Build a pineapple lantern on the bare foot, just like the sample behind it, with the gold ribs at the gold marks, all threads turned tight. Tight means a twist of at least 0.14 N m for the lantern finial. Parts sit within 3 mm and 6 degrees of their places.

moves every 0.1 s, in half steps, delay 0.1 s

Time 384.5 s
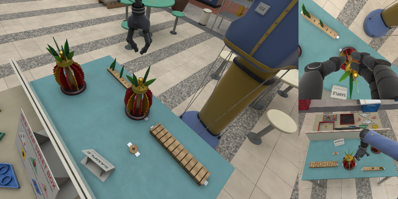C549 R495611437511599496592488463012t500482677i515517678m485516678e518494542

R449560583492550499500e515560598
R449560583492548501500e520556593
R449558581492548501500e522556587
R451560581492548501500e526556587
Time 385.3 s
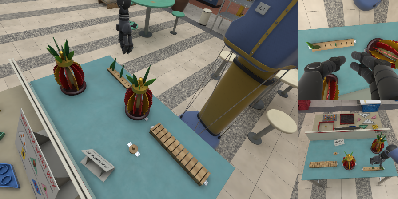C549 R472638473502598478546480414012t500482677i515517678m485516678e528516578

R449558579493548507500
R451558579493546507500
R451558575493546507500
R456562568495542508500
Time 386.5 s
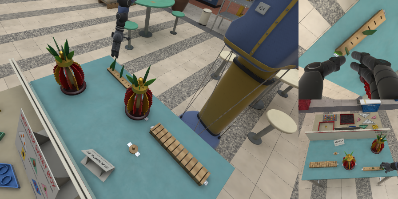C549 R454665498483595475499474403012t500482677i515517678m485516678e535530589

hold
hold
R502494496
hold
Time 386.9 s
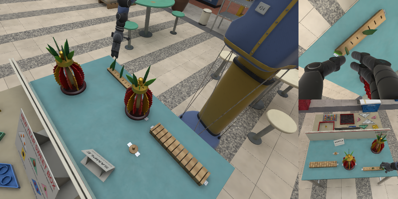C549 R453665498483595475499474403012t500482677i515517678m485516678e535530589

hold
hold
R500512496
R497524494
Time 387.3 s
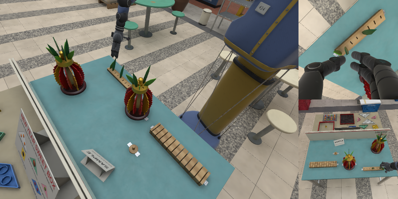C549 R453665498483595475499474403012t500482677i515517678m485516678e535530589

R497526494
R496520496
R500516496
R500512496
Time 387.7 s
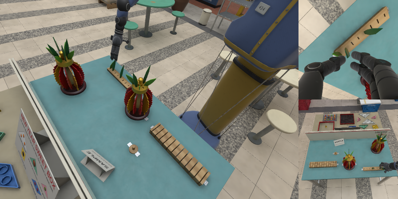C549 R452671497483595475499474403012t500482677i515517678m485516678e533533586

R498512496
R498514496
R500508496
hold
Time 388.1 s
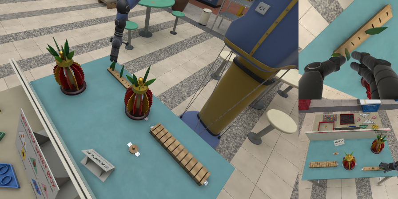C549 R451674496483595475499474403012t500482677i515517678m485516678e532535584

hold
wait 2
Rt500504500i500496500m500497500
Rt500505500m500496500
Rt500505500i500496500
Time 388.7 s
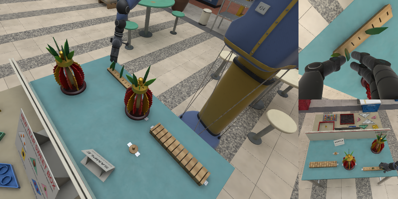C549 R451674496483595475499474403009t500484677i515515678m485515678e532535584

Rt500505500i500495500m500496500
Rt500505500m500496500
Rt500505500i500495500m500496500
R502494500t500503500i500496500m500496500
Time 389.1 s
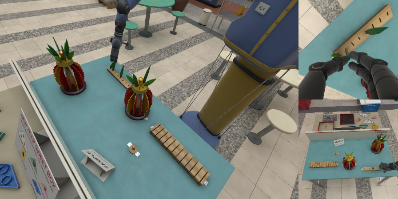C549 R451674496483595475499474403000t500490677i515510678m485510678e532535584

R502484500t500502499i500499499m500499500
R502470498t500505497i500496498m500498499
R504450496t500509495i500494496m500496497e498480502
R507434491500496500500i500493497
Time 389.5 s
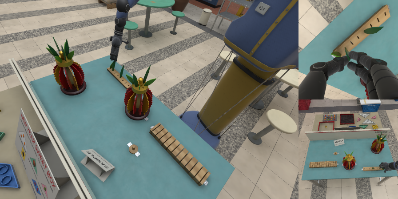C549 R451669496483595475499474403000t500493676i515510678m485507677e533532586

R521430460500480498500i500492497m500496498
R534434429500466498500
R540438414502458498500
R542438412502456498500e471464451
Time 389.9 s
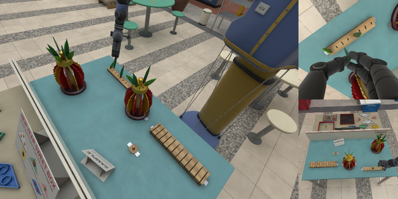C549 R456657486488595472515474405000t500493675i515509678m485506676e532528585

R542438414500456496500
R542438416500456496500
R542440416500456498500
R542440414500458498500e471466436
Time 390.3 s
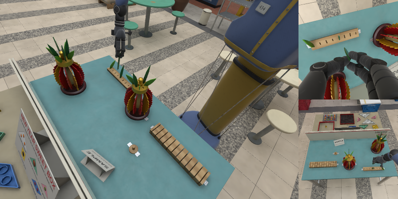C549 R464644468498596471545474414000t500493675i515509678m485506676e527520576

R542438414502458498500e471460432
R542438414502458498500e472462426
R542440414502456498500e473464420
R542438412500456498500e475460419
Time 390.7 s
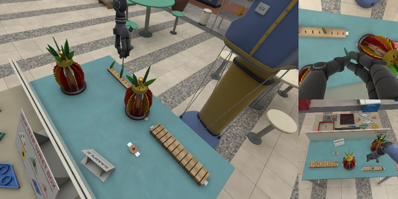C549 R474630447509596473572475435000t500493675i515509678m485506676e520509559

R542440414502458498500
R542440416502458498500
R544440414502456498500
R542438414502458498500e487454402
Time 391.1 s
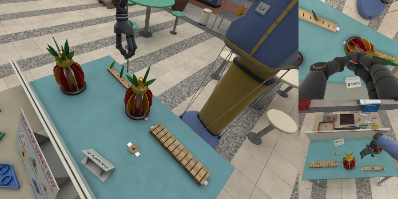C549 R481619432517596478587475457000t500493675i515509678m485506676e517502546

R542438414502458498500e491452398
R542442416502458498500e495454397
R541466424502464498500e497472405
R535492436500472500500e497488421
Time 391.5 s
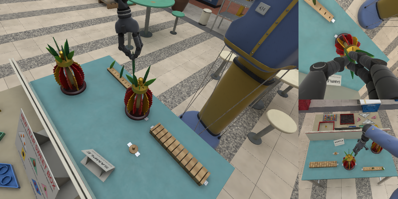C549 R491607412524596486596475487000t500493675i515509678m485506676e515490520

R527524459500484500500
R516538480
R509528493
R504506498t500506498i500491496
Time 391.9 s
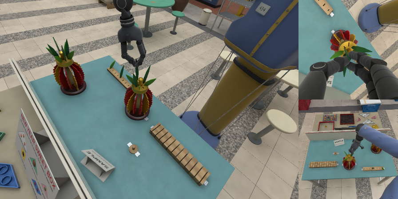C549 R494613406525596488596474494000t500493675i515509678m485506676e515492513

hold
hold
hold
hold
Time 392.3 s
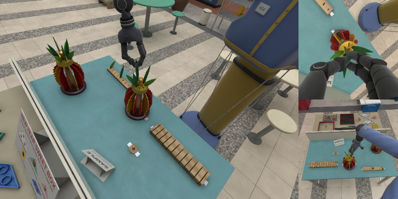C549 R494613406525596487597474494000t500493676i515509677m485506676e514493513

hold
hold
R504498500
R504498502
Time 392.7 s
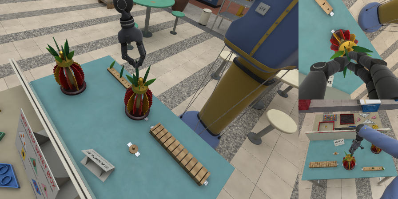C549 R494613406525596487596474494000t500493676i515509677m485506676e514493514

hold
hold
hold
R504504498
R504508498
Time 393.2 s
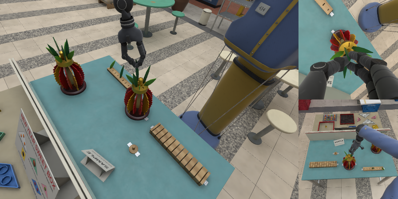C549 R494614406525596487597474494000t500493676i515509677m485506676e514493514

R504508498
hold
R504500498
R504502498
